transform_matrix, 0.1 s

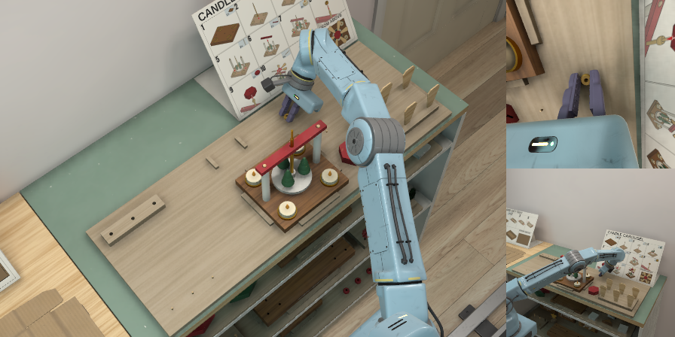R 675 -242 34, 1 49 -87, 100 -1 0, 15. Base. Camera -111 452 1400, 44 -32 -84, -65 -76 -5
matrix: 0.010 1.000 0.009 0.675 0.869 -0.013 0.494 -0.242 0.494 0.003 -0.869 0.034; gripper: 0.015
base: 0.000 0.000 0.000

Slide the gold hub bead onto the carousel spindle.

matrix: 0.010 1.000 0.008 0.674 0.869 -0.013 0.494 -0.242 0.494 0.003 -0.869 0.046; gripper: 0.010
